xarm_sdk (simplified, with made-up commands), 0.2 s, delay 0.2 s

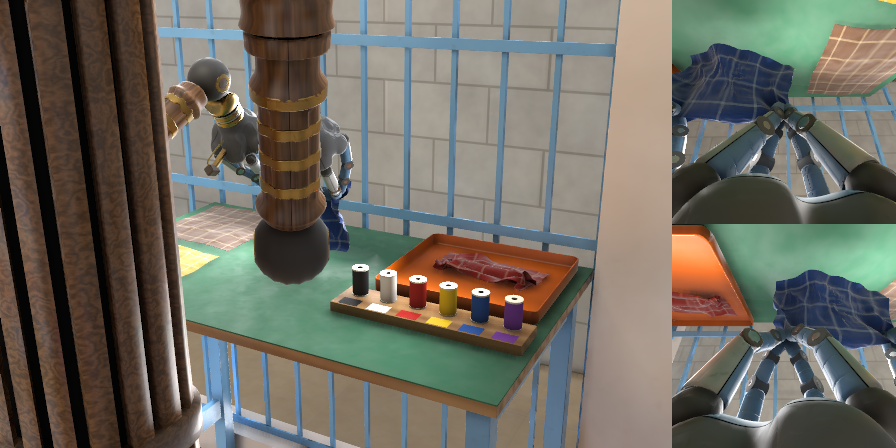R 642 57 163, 56 1 -83, 58 71 40, 2, tips 0 -9 179, 13 2 181, 0 13 180, -10 -1 181. L 641 234 165, 57 2 -82, -60 70 -40, 0, tips 0 8 183, 10 1 184, -1 -10 184, -10 0 182. Base. Camera -643 -751 618, 80 50 -33, 52 -85 -2
right.set_servo_cartesian([641.8, 57.4, 163.0, 154.4, 23.3, 130.4])
right.set_gripper_position(9)
right.move_thumb(0.0, -9.0, 179.2)
right.move_index(13.4, 1.9, 180.9)
right.move_middle(0.1, 12.8, 180.5)
right.move_ring(-9.9, -0.5, 180.5)
left.set_servo_cartesian([641.4, 234.1, 164.9, -154.3, 24.0, -128.5])
left.set_gripper_position(0)
left.move_thumb(0.0, 7.9, 182.6)
left.move_index(10.3, 0.5, 183.7)
left.move_middle(-0.8, -10.0, 183.7)
left.move_ring(-9.9, -0.4, 182.0)
base.move(0.0, 0.0, 0.0)

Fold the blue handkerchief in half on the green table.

right.set_servo_cartesian([617.5, 59.1, 145.6, 153.8, 23.8, 130.1])
right.set_gripper_position(0)
right.move_thumb(0.0, 17.5, 161.3)
right.move_index(-28.1, -0.1, 149.7)
right.move_middle(0.3, -26.9, 150.6)
right.move_ring(27.9, 0.0, 149.6)
left.set_servo_cartesian([615.8, 235.0, 145.4, -153.5, 23.7, -128.7])
left.move_thumb(0.0, -25.8, 160.8)
left.move_index(-38.8, -0.2, 149.7)
left.move_middle(-0.4, 36.0, 149.7)
left.move_ring(31.8, -0.1, 149.3)
